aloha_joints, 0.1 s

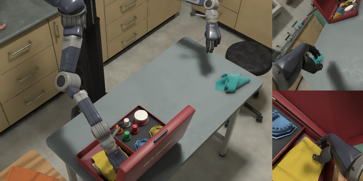R joints 49 55 -55 39 55 -53 -23, 607 -460 844, -11 0 -99, 99 2 -11, 28, tips 15 25 124, 24 68 126, 6 68 125, -10 40 66, -21 39 60. L joints 77 59 -75 81 91 -68 -52, 506 349 973, 10 -10 -99, -70 70 -14, 30, tips 15 -24 124, 24 -69 126, 7 -69 126, -10 -40 66, -21 -39 60. Torso joints 653. Base. Camera 1255 -1076 2353, -45 50 -74, 74 67 0
[1.346, 1.023, -1.314, 1.410, 1.584, -1.181, -0.916, 0.31, 0.015, -0.024, 0.124, 0.024, -0.069, 0.126, 0.007, -0.069, 0.126, -0.010, -0.040, 0.066, -0.021, -0.039, 0.060, 0.853, 0.965, -0.964, 0.683, 0.960, -0.923, -0.407, 0.29, 0.015, 0.025, 0.124, 0.024, 0.068, 0.126, 0.006, 0.068, 0.125, -0.010, 0.040, 0.066, -0.021, 0.039, 0.060, 0.653, 0.000, 0.000, 0.000]

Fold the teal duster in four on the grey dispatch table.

[1.346, 1.023, -1.314, 1.410, 1.584, -1.181, -0.916, 0.31, 0.015, -0.025, 0.124, 0.023, -0.069, 0.125, 0.007, -0.069, 0.126, -0.010, -0.041, 0.066, -0.021, -0.039, 0.060, 0.878, 0.955, -0.959, 0.734, 0.952, -0.921, -0.399, 0.29, 0.015, 0.025, 0.124, 0.024, 0.067, 0.126, 0.006, 0.068, 0.125, -0.010, 0.040, 0.066, -0.021, 0.039, 0.059, 0.653, 0.000, 0.000, 0.000]
